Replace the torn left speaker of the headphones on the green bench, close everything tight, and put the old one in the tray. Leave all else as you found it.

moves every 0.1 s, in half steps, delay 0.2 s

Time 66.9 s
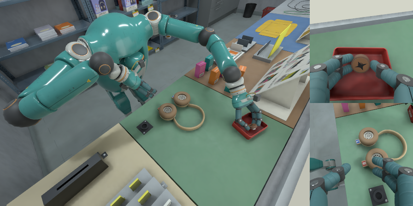C548 R484600366552579533553500415040t500471646i512528646m488529647e387577319 L593637334531567432409500458031t500525645i512477646m488476646e564587447

Lm500498500
L500494500m500498500
L500476500m500498500
L499454504t500506500i500495500m500494500
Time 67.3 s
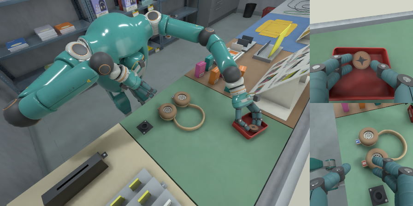C548 R484600366552579533553500415040t500471646i512528646m488529647e387577319 L593637334531567432409500458034t500526645i512475646m488475646e564587447

L495442513t500515500i500486500m500486500
L487438526502502501500t500517500i500483500m500485500
L481432543506502502500e520452542
L475434556509500504500i500493500m500494500e519448546
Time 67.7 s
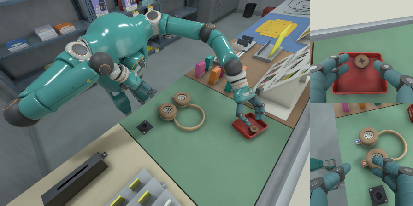C548 R484600366552579533553500415040t500471646i512528646m488529647e387577319 L592629336531567432409500458046t500532645i512470646m488468646e566583449

L470444569515500506500
L466452574518500509500
L466456574518500509500
L470460569518500509500
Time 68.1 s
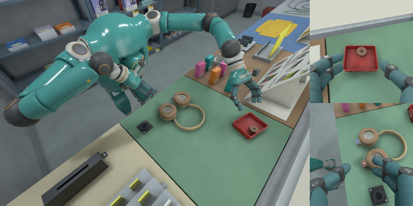C548 R484600366552579533553500415040t500471646i512528646m488529647e387577319 L586614349529573438409501458069t500544645i512457646m488457646e570573459

L476468554514500508500
L482478537511500505500
L491490518
hold
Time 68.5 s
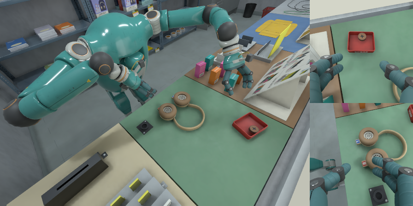C548 R484600366552579533553500415040t500471646i512528646m488529647e387577319 L580607363525581446409500458069t500544645i512457646m488457646e571566468

hold
hold
hold
hold
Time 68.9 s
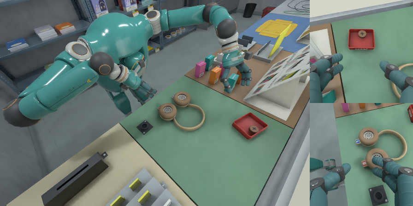C548 R484600366552579533553500415040t500471646i512528646m488529647e387577319 L579606364524582448409500458069t500544645i512457646m488457646e571565469

hold
hold
hold
hold
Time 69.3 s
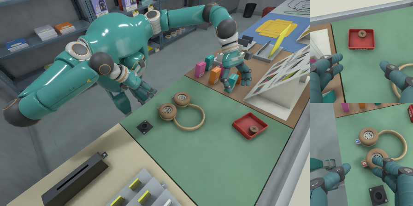C548 R484600366552579533553500415040t500471646i512528646m488529647e387577319 L579606364524582448409500458069t500544645i512457646m488457646e571565469

done
